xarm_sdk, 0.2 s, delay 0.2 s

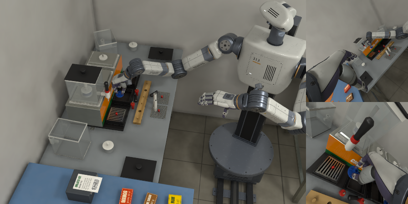R 477 -673 159, 0 0 -100, 34 -94 0, 5, tips 15 32 124, 17 59 126, 7 45 63, -10 43 56, -22 42 51. L 573 -88 458, 0 -36 -93, 0 93 -36, 96, tips 15 12 123, 21 -106 124, 4 -106 125, -13 -107 122, -28 -104 102. Base. Camera 1542 194 1527, -59 -35 -73, -52 85 1
right.set_servo_cartesian([476.8, -672.9, 159.5, -179.9, -0.3, 20.1])
right.set_gripper_position(45)
right.move_thumb(15.2, 32.2, 124.3)
right.move_index(16.6, 59.4, 125.6)
right.move_middle(6.6, 45.1, 63.0)
right.move_ring(-10.0, 43.3, 55.7)
right.move_little(-21.8, 42.0, 50.8)
left.set_servo_cartesian([572.7, -88.0, 458.1, -158.9, 0.0, -179.8])
left.set_gripper_position(850)
left.move_thumb(15.0, 12.0, 123.1)
left.move_index(21.1, -105.6, 124.2)
left.move_middle(4.0, -106.2, 125.3)
left.move_ring(-12.6, -106.9, 121.5)
left.move_little(-28.1, -104.4, 102.2)
base.move(0.0, 0.0, 0.0)

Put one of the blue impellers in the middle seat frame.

right.set_servo_cartesian([453.6, -750.8, 220.2, -179.5, -0.4, 20.5])
right.set_gripper_position(0)
right.move_thumb(16.4, 44.8, 120.4)
right.move_index(18.1, 47.3, 121.5)
right.move_middle(6.6, 45.1, 62.9)
right.move_ring(-10.4, 43.0, 55.7)
right.move_little(-21.1, 41.2, 51.5)
left.set_servo_cartesian([573.0, -87.9, 458.0, -158.9, 0.0, -179.8])
base.move(0.2, 0.1, 0.0)
